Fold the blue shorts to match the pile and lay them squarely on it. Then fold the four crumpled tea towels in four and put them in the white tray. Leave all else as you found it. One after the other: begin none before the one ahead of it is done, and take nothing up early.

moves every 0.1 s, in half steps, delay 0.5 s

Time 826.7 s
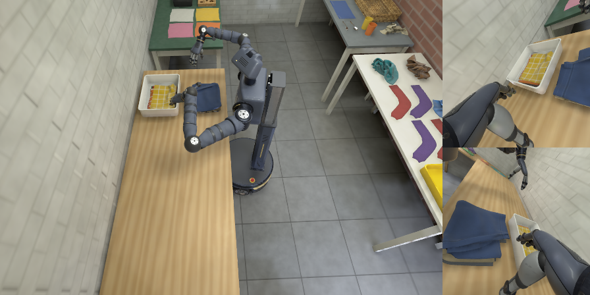C558 R455803639494599487454486413096t515488623i521605624m504607625r488607621l473602603e542774663 L435793516496600503584505446096t515512623i521395624m504394625r488393622l472395602e463762422

hold
hold
hold
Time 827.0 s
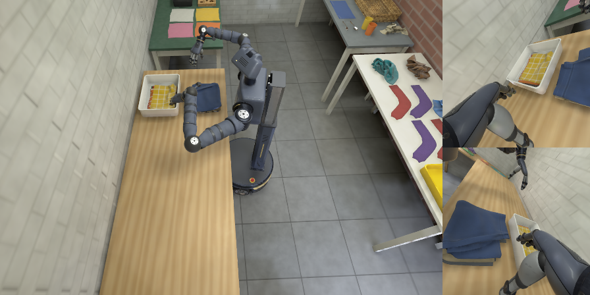C558 R455803639494599487454486413096t515488623i521605624m504607625r488607621l473602603e542774663 L435793516496600503584505446096t515512623i521395624m504394625r488393622l472395602e463762422

done
